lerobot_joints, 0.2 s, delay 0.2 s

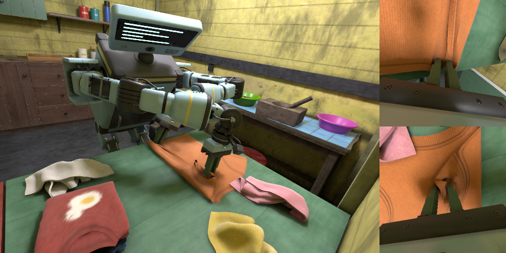R joints 130 -7 -103 45 96 -93 52, 623 2 802, -1 -19 -98, -1 -98 19, 21. L joints 129 24 -100 130 78 -53 109, 348 -42 800, 0 -50 -87, -1 -87 50, 10. Torso joints 274. Base. Camera 945 -435 1203, -66 63 -41, 65 75 12
{"right_j1.pos": 130.2, "right_j2.pos": -7.4, "right_j3.pos": -102.7, "right_j4.pos": 45.5, "right_j5.pos": 96.4, "right_j6.pos": -93.1, "right_j7.pos": 52.3, "right_grip.pos": 19, "left_j1.pos": 129.2, "left_j2.pos": 24.5, "left_j3.pos": -99.6, "left_j4.pos": 130.0, "left_j5.pos": 78.4, "left_j6.pos": -52.7, "left_j7.pos": 108.6, "left_grip.pos": 9, "t1.pos": 273.8, "forward.pos": 0.0, "left.pos": 0.0, "turn_left.pos": 0.0}

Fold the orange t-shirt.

{"right_j1.pos": 130.3, "right_j2.pos": -8.6, "right_j3.pos": -102.4, "right_j4.pos": 43.9, "right_j5.pos": 96.5, "right_j6.pos": -93.7, "right_j7.pos": 52.0, "right_grip.pos": 37, "left_j1.pos": 129.8, "left_j2.pos": 25.5, "left_j3.pos": -99.2, "left_j4.pos": 130.8, "left_j5.pos": 79.1, "left_j6.pos": -53.0, "left_j7.pos": 108.2, "left_grip.pos": 28, "t1.pos": 273.8, "forward.pos": 0.0, "left.pos": 0.0, "turn_left.pos": 0.0}
